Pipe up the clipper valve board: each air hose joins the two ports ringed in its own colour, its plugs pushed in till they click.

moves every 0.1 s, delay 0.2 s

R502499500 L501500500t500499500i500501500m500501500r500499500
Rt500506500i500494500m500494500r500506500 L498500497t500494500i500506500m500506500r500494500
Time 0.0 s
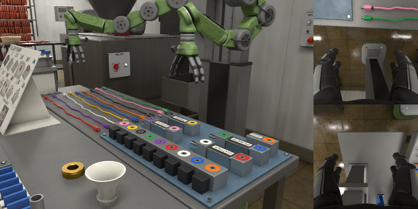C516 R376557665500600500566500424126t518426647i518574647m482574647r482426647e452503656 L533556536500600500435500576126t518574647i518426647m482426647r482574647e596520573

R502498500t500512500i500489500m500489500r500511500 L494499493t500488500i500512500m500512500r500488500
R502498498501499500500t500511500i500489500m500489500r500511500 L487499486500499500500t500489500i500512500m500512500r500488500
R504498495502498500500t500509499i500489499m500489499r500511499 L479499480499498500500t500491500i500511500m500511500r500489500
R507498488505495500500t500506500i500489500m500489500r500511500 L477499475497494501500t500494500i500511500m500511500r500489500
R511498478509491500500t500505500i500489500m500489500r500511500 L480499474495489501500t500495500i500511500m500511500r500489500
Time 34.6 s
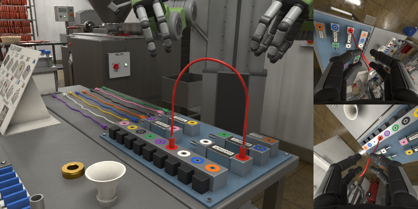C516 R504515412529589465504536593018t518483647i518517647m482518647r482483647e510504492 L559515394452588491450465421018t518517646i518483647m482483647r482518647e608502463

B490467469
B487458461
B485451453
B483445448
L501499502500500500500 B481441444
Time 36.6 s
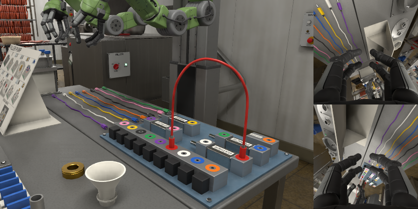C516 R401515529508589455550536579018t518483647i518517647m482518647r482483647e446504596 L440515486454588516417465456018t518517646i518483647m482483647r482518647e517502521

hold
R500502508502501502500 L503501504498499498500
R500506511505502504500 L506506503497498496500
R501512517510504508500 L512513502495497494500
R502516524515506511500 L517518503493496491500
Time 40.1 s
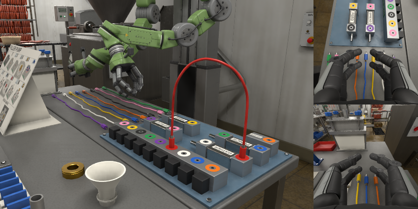C516 R399561591439534572576500565018t518483647i518517647m482518647r482483647e475523612 L479562495537582456424500435018t518517646i518483647m482483647r482518647e531513543

Re499488499
Re499488499
hold
hold
R502507500 L501500500
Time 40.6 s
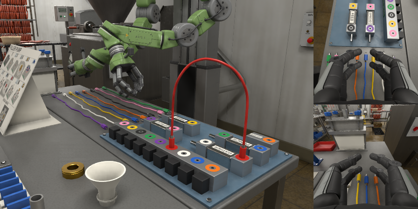C516 R399561591439534572576500564018t518483647i518517647m482518647r482483647e475521611 L480562494537582456424500435018t518517646i518483647m482483647r482518647e531513543

R502516499 L501502499
R503529498500501500500 L502504497500501500500
R504539497 L503505496
R504539497 L504504496
R504533497499500500500 L503503498
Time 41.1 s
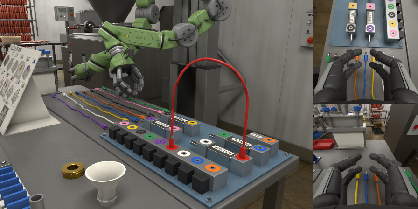C516 R400570591440534573577500564018t518483647i518517647m482518647r482483647e473523608 L480563494537582456423500436018t518517646i518483647m482483647r482518647e531514543

R503523499 L502502499
R502514500
R501507501
R501504501
Rm500499500
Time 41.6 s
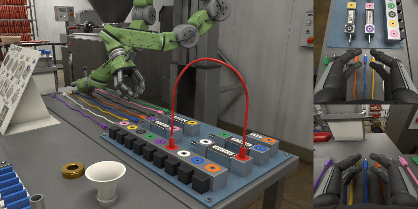C516 R401583590440534573577500563018t518483647i518517647m482518647r482483647e471525604 L481565492537582456423500436018t518517646i518483647m482483647r482518647e532515543

R500502501
Rr500501500
hold
hold
hold
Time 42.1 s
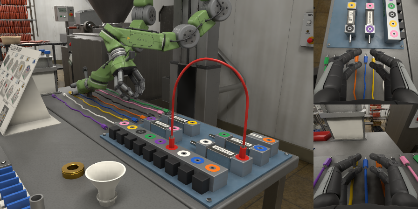C516 R401584589440535572577500563018t518483647i518517647m482518647r482483647e471525603 L481565492537582456423500436018t518517646i518483647m482483647r482518647e531515543

Rm500498500
hold
L500499501
Rm500497499
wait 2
Rt500506500i500494500m500494500r500505500
hold
Rt500506500i500494500r500506500
Rt500506499i500493499m500493499r500507499
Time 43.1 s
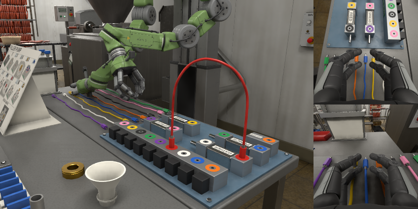C516 R401584589440535572577501563011t518487647i518514647m482516647r482484647e471525603 L481564492537582456423500436018t518517646i518483647m482483647r482518647e531514543

R501501502t500506499i500494499m500493499r500507499
Rt500505500i500494500m500493499r500507499
Rt500504500i500495500m500493499r500506499
Rt500504500i500495500m500498499r500502499
Rt500506500i500493499
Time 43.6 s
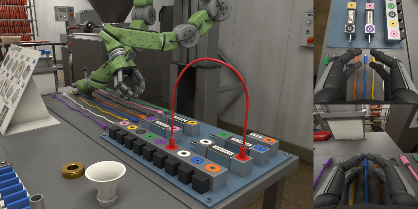C516 R401584589440535572577501563000t518493647i518507647m482511647r482489647e471525603 L481564492537582456423500436018t518517646i518483647m482483647r482518647e531514543

hold
Rt500512494i500481490m500482492r500519492
Rt500527482i500460472m500461476r500539476
Rt500539467i500447448m500448454r500552454
Rt500541464i500446442m500446447r500554447
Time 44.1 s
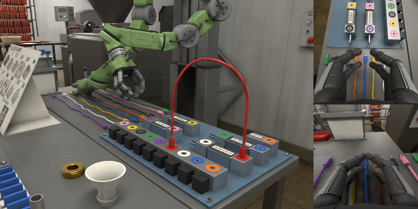C516 R401584589440535572577501563000t518496647i518506648m482509647r482490647e471525603 L481564492537582456423500436018t518517646i518483647m482483647r482518647e531514543

Rm500446446
Rt500539466
Rt500538467
Ri500445441
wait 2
R501499502497501497500 L500501501
R500496503493501494500 L500503501499500499500
R499491503488500490500 L500506501498500498500
R499486503483500487500 L500509501497501498500
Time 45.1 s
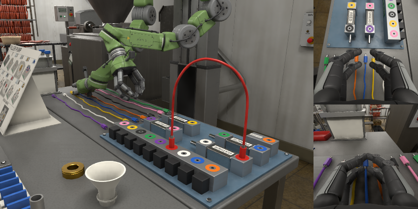C516 R401583589442539572578500563000t518498645i518506648m482509647r482490647e472525606 L481565492537582456423500436018t518517646i518483647m482483647r482518647e531515543

R499483503480500485500 L500510502497501498500
R499484504480500484500 L500511502497500497500
R499486503482500485500 L499511503495500496500
R498489502485500488500 L498513504492500494500
R499493501490500492500 L496515506487500490500
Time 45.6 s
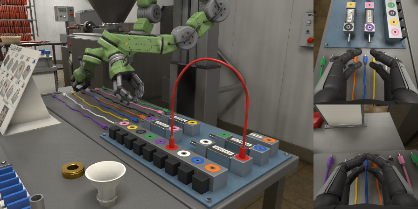C516 R401578590456572554578500563000t518498645i518506648m482509647r482490647e476523617 L480570493541577451423501436018t518517646i518483647m482483647r482518647e529517543

R500496501495500496500 L494516508483500486500
L493517510480500484500
L493517510480500485500
L496516507484501488500
L500515502490501491500
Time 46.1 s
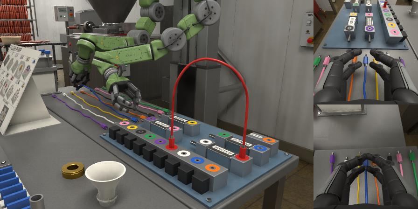C516 R400576590464582544578500563000t518498645i518506648m482509647r482490647e477522618 L477578496557546432423500436018t518517646i518483647m482483647r482518647e512518544

L505512497495500496500
L507508494
L507505494
L505504496
Lr500499499
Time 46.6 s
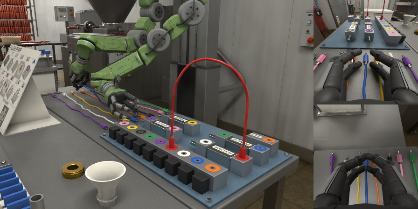C516 R400576590464582544578500563000t518498645i518506648m482509647r482490647e477522618 L478583495560534428423500436018t518517646i518483647m482483647r482518647e505519545

hold
L502501499
hold
hold
Lr500501501
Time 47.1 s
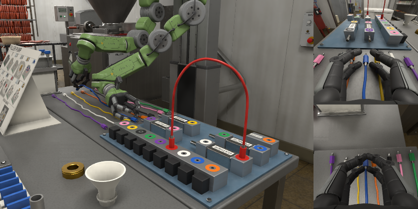C516 R400576591464582544578500563000t518498645i518506648m482509647r482490647e477522618 L479584495560534427423499436018t518517646i518483647m482483647r482516646e505519544

Lm500501500
R501499499
R501499498
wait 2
Lm500501499
hold
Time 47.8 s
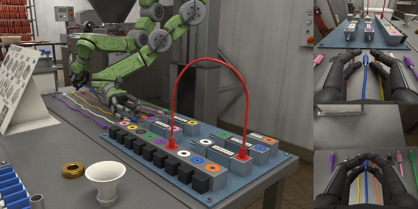C516 R400576590464582544578500563000t518498645i518506648m482509647r482490647e476522618 L479584495560534427423499436018t518517646i518483647m482483646r482516647e505519544

Lt500495500i500505500m500506500r500496500
Lm500504500r500495500
Li500505500m500504500
Lt500495500i500505500m500505500r500494500
Li500505500m500505500r500494500
Lt500495500i500505500m500505500r500494499
Lt500495500i500505500m500500499r500497499
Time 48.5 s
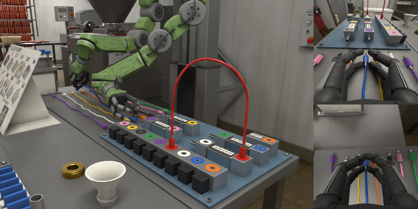C516 R400576590464582544578500563000t518498645i518506648m482509647r482490647e476522618 L478584494559534427423499436005t518510646i518489647m482488647r482514647e505519544

Lt500495500i500505500m500499500
Lt500495500i500506500
Lt500494500i500507499
Lt500494497i500510495m500507497r500490496
Lt500480488i500530482m500528485r500470485
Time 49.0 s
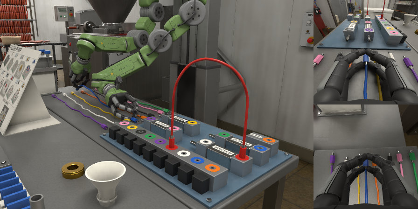C516 R400576590464582544578500563000t518498645i518506648m482509647r482490647e476522618 L478584494559534427423499436000t518505648i518493648m482489647r482513647e505519544

Lt500471481i500541470m500538475r500460474
Lt500471481i500540470m500538475r500460474
Li500541469m500538474r500460473
Lt500471481i500542468m500539473r500459472
Lt500471480i500543467m500540471r500458471
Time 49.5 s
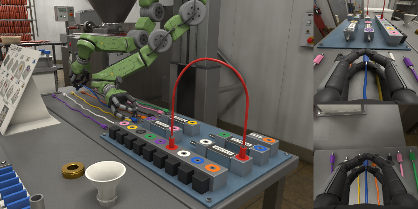C516 R400576590464582544578500563000t518498645i518506648m482509647r482490647e476522618 L479584494560534427423499436000t518503647i518494647m482492646r482511647e505519544

Lt500470479i500543466m500541470r500457469
Li500544464m500541469r500456468
Lt500469478i500545463m500542468r500455467
Lt500468477i500546462m500543467r500455466
Li500546461m500544466r500454465
L502500501502500500500t500467475i500547459m500545464r500453463
R502498499499500500500 L502497501504500502500i500548458m500545463r500453462
R503495498498500499500 L501493502507500505500t500466474i500548457m500546462r500452461
R504493497497500498500 L500487503512500509500t500466474i500549456m500547461r500451460
R505491497497500497500 L499482503516500512500t500465473i500550455m500547460r500451459
